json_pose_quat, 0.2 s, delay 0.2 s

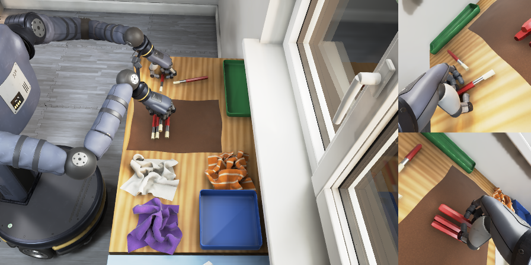R 554 125 797, -1 0 -100, 99 13 -1, 4, tips 18 33 106, 18 59 107, 6 45 64, -10 42 58, -21 41 52. L 511 351 760, 0 0 -100, -99 -12 0, 14, tips 17 -26 106, 17 -67 107, 6 -44 74, -10 -40 66, -22 -39 60. Base. Camera 755 -698 1846, -4 59 -80, 99 14 5
{"right": {"position": [0.554, 0.125, 0.797], "rotation": [0.001, -0.658, -0.753, 0.003], "gripper": 0.004, "thumb": [0.018, 0.033, 0.106], "index": [0.018, 0.059, 0.107], "middle": [0.006, 0.045, 0.064], "ring": [-0.010, 0.042, 0.058], "little": [-0.021, 0.041, 0.052]}, "left": {"position": [0.511, 0.351, 0.760], "rotation": [0.003, 0.748, -0.664, 0.000], "gripper": 0.014, "thumb": [0.017, -0.026, 0.106], "index": [0.017, -0.067, 0.107], "middle": [0.006, -0.044, 0.074], "ring": [-0.010, -0.040, 0.066], "little": [-0.022, -0.039, 0.060]}, "base": [0.000, 0.000, 0.000]}

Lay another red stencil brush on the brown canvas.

{"right": {"position": [0.554, 0.124, 0.783], "rotation": [0.001, -0.658, -0.753, 0.002], "gripper": 0.000, "thumb": [0.018, 0.035, 0.105], "index": [0.019, 0.057, 0.106], "ring": [-0.010, 0.041, 0.058]}, "left": {"thumb": [0.018, -0.027, 0.106], "little": [-0.021, -0.039, 0.060]}}
